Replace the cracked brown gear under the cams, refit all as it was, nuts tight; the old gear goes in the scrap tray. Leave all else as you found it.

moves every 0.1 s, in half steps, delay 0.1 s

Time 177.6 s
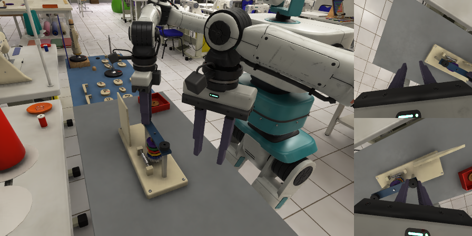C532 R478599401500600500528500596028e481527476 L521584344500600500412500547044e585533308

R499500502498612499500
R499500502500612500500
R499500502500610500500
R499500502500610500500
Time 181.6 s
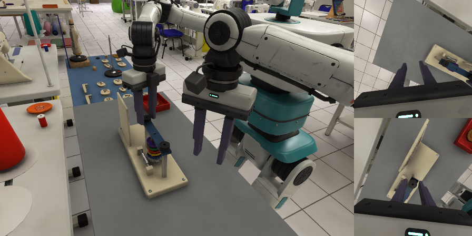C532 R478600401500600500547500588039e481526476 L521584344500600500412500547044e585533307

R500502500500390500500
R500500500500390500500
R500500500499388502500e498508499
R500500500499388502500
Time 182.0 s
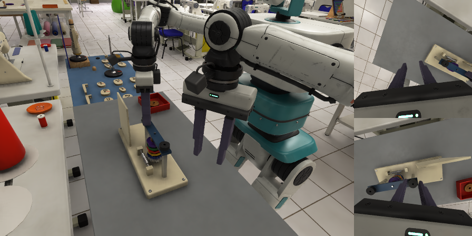C532 R478600401500600500466500594039e481529477 L521584344500600500412500547044e585533308

R500500500501388503500
R500500500502396501461
R500500500500430500500
R500500500500466500500
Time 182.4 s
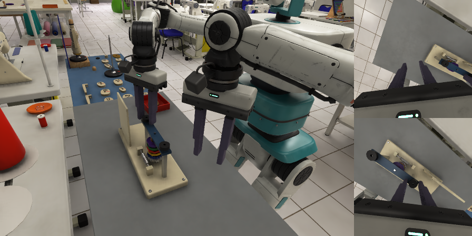C532 R478600401500600500413500549033e480532477 L521584344500600500412500547044e585533308

hold
R500500500500498500500
hold
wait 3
R500500500500542500500e502490496
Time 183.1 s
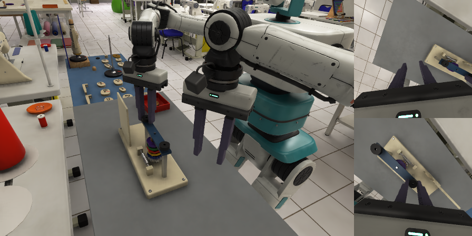C532 R478600401500600500411500545028e480532477 L521584344500600500412500547044e585533308

R500500500500584500500
R500500500500600500500
R500500500501600498500
R500500500501600498500
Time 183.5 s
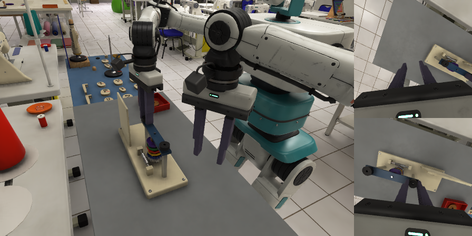C532 R478600401500600500459500591028e480530476 L521584344500600500412500547044e585532308

R500500500500602500500e504482500
R500500500500602500500
R500500500500600500500
R499500502500600500500
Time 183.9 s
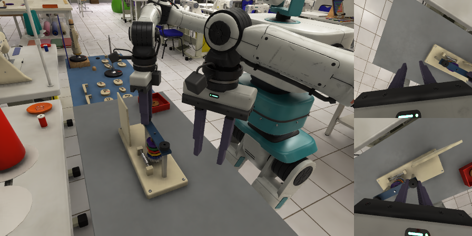C532 R478600401500600500533500594028e481527476 L521584344500600500412500547044e585533308

R499500502500600500500
R499500502500602500500
R499502502498602499500e504484500
R499502502498600499500
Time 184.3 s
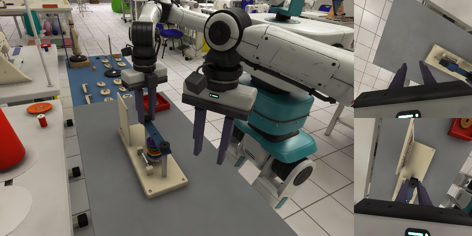C532 R478600401500600500589500546028e482524476 L521584344500600500412500547044e585533308

R501502503501600498500
R501502503501600498500
R501502503501602498500
R501502503501602498500e506482496
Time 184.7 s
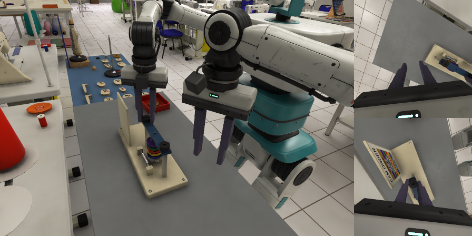C532 R478600401499600500596501472028e483521476 L521584344500600500412500547044e585533308

R501502503499600497500
R501502503499596497500
R502502501499590497500
R502502501499580497500
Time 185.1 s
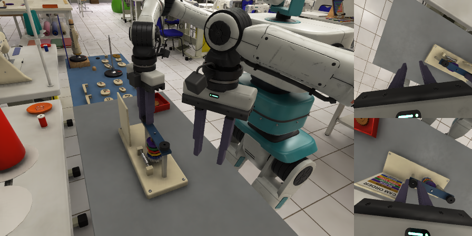C532 R478600401499600500556501417028e484518475 L521584344500600500412500547044e585532308

R502502501499572497500
R502502501499562497500e507486499
R502502501498550499500
R502502501500534500500
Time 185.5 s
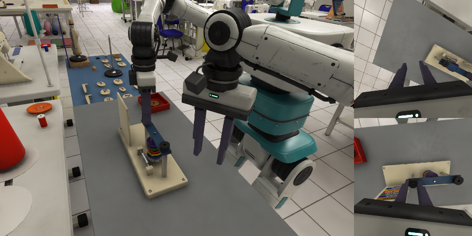C532 R478600401500600500517500401028e486515474 L521584344500600500412500547044e585533308

R500500500500522500500
R499500502501516498500
R497500501500514500500
R497500501500514500500
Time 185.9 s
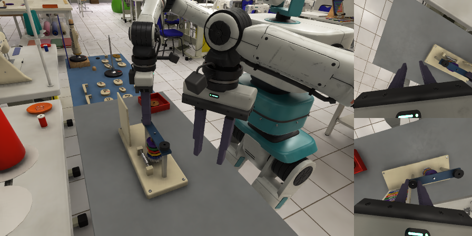C532 R478600401500600500506500400029e486515474 L521584344500600500412500547044e585533308

R497500501500512500500
R499500502500508500500
hold
hold
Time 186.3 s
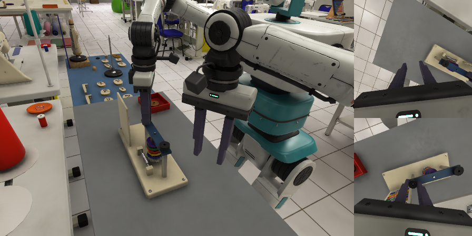C532 R478600401500600500501500400029e486515474 L521584344500600500412500547044e585533308

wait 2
R499500502500540500500
R499500502500570500500
R499500502500552500500
hold
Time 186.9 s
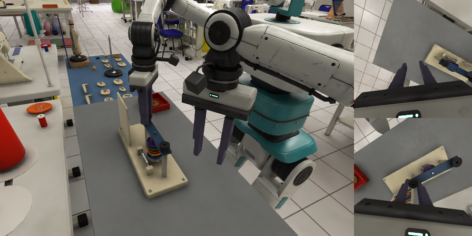C532 R478600401500600500471500404027e487513474 L521584344500600500412500547044e585533308

R502500501500502500500
hold
hold
R502500501500546500500
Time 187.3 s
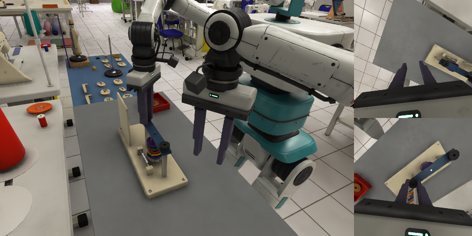C532 R478600401500600500468500405027e487513474 L521584344500600500412500547044e585533308

R502500501501584498500
R499500502501568498500
hold
R499500502500512500500
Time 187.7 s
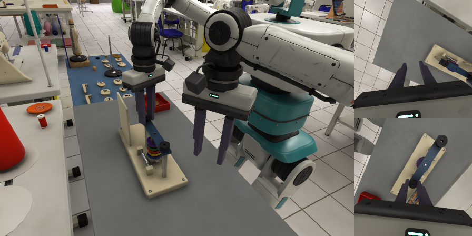C532 R478600401500600500435500424027e488511473 L521584344500600500412500547044e585533308

hold
hold
hold
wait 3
R499500502500528500500
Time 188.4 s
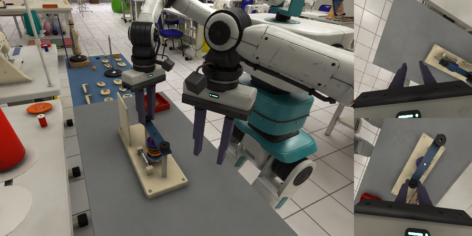C532 R478600401500600500434500425027e488511473 L521584344500600500412500547044e585533308

R499500502500548500500
R502500501500538500500
R502500501500518500500
hold
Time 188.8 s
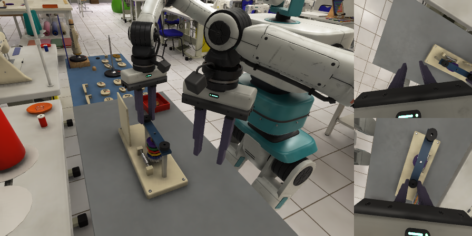C532 R478600401500600500420500440029e489510472 L521584344500600500412500547044e585533308

hold
hold
R502500501500504500516
hold
hold
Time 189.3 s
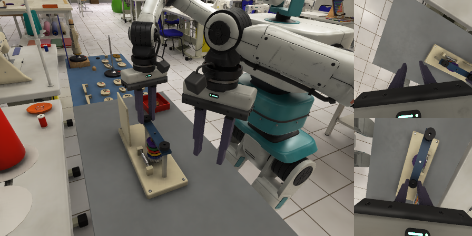C532 R478600401500600500419500441032e489509472 L521584344500600500412500547044e585533308

hold
hold
hold
R499490497
R499472497
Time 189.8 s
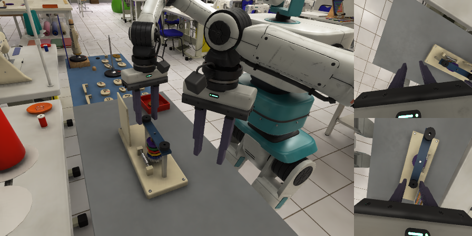C532 R478600401500600500418500442044e489509472 L521584344500600500412500547044e585533308

R501454507
R504444520
R512448544e513466546
R519462574e512468575
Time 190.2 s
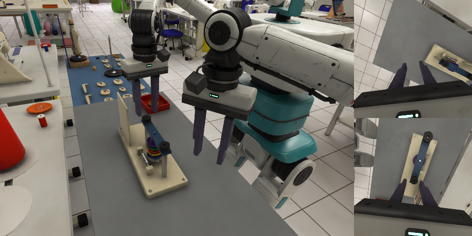C532 R479590404500600500418499442044e491504478 L521584344500600500412500547044e585532308

R522476596e511478595
R522480600e515488601
R519482588e515494586
R515488563e514498563
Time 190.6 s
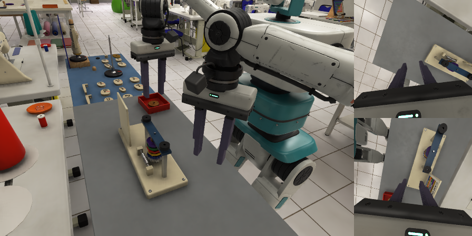C532 R483584424499600499418499442044e494500499 L521584344500600500412500547044e585533307

R510494538
hold
R501500503
R500500500
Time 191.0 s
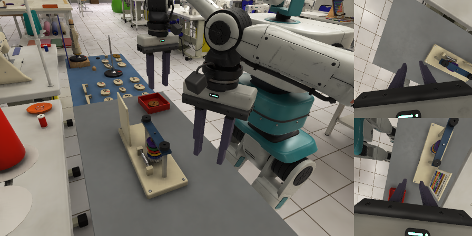C532 R485582431499600500418499442044e496500504 L521584344500600500412500547044e585533307

hold
hold
hold
hold
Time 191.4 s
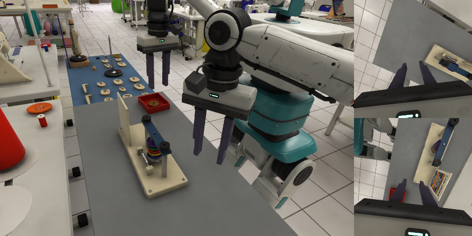C532 R485582431500600500418500442044e496500504 L521584344500600500412500547044e585532308

hold
hold
hold
hold
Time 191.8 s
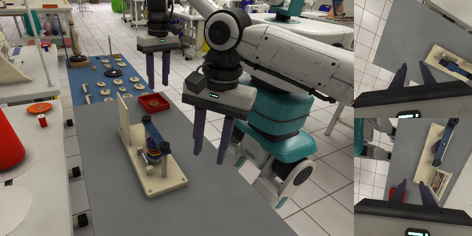C532 R485582431500600500418500442044e495500504 L521584344500600500412500547044e585532308

done
